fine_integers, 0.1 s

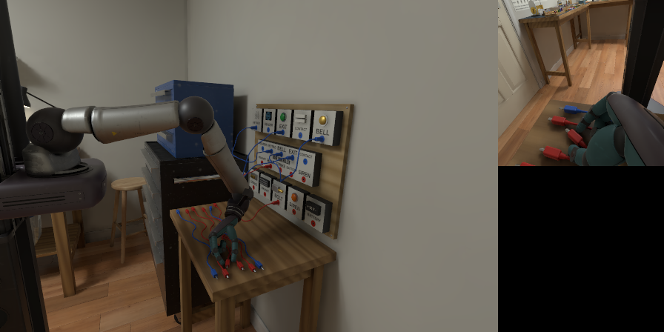R 463 -179 15, -2 -67 -74, -100 3 0, 11, tips 15 29 124, 15 65 125, 6 45 73, -10 40 65, -22 40 59. Base. Camera 200 -785 456, 46 86 -23, 89 -46 4
46272,-17876,1465,17611,-18097,6794,1090,1481,2886,12424,1533,6477,12548,638,4476,7274,-997,3966,6513,-2167,3997,5855,0,0,0

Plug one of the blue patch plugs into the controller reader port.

46777,-18242,2611,17584,-18077,6837,1017,1475,2914,12419,1546,6476,12588,628,4384,7335,-999,4029,6557,-2157,3946,5906,10,5,5
